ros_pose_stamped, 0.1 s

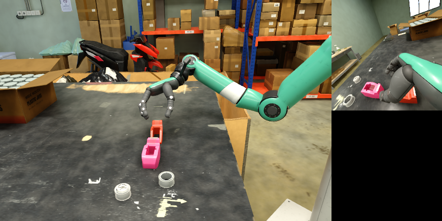R 542 -488 122, 54 53 -65, 70 -71 0, 62, tips 22 17 153, 30 99 155, 6 99 155. Camera 1040 174 508, -58 -70 -42, -76 65 -4
pose: {position: {x: 0.5425, y: -0.4879, z: 0.1216}, orientation: {x: -0.841, y: -0.344, z: -0.388, w: 0.158}}
gripper: {position: 0.0623}
thumb: {thumb_x: 0.0216, thumb_y: 0.0167, thumb_z: 0.1531}
index: {index_x: 0.0301, index_y: 0.0992, index_z: 0.1547}
middle: {middle_x: 0.0057, middle_y: 0.0995, middle_z: 0.1548}

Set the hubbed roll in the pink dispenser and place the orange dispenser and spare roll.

pose: {position: {x: 0.5425, y: -0.4878, z: 0.1213}, orientation: {x: -0.840, y: -0.344, z: -0.388, w: 0.159}}
gripper: {position: 0.0639}
thumb: {thumb_x: 0.0216, thumb_y: 0.0137, thumb_z: 0.1541}
index: {index_x: 0.0291, index_y: 0.1042, index_z: 0.1557}
middle: {middle_x: 0.0057, middle_y: 0.0935, middle_z: 0.1528}
